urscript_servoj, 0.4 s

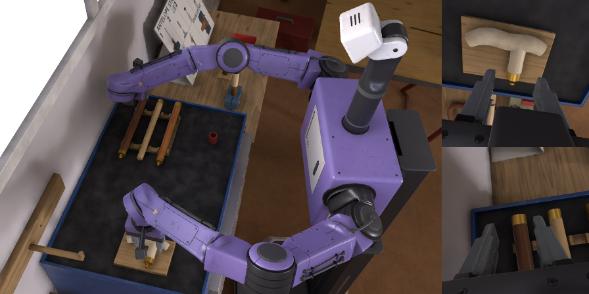R joints 104 7 30 40 76 108 86, 651 -334 85, -11 -63 -77, -99 17 0, 46. L joints 119 37 52 89 -41 -86 -37, 558 216 96, 0 0 -100, -98 20 0, 52. Torso joints 833. Base. Camera 428 750 1237, -4 -60 -80, -100 -1 6
servoj([1.8216, 0.1208, 0.5307, 0.6981, 1.3307, 1.8874, 1.5066]) # right
rq_move(130) # right
servoj([2.0772, 0.6523, 0.9131, 1.5477, -0.7106, -1.5094, -0.6383]) # left
rq_move(115) # left
set_torso([0.833])
set_base([0.000, 0.000, 0.0000])

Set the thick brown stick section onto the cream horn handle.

servoj([1.8024, 0.1251, 0.5348, 0.7053, 1.3278, 1.8676, 1.5324]) # right
servoj([2.0536, 0.6487, 0.9069, 1.5461, -0.7350, -1.4793, -0.6464]) # left
set_base([0.000, 0.000, 0.0004])
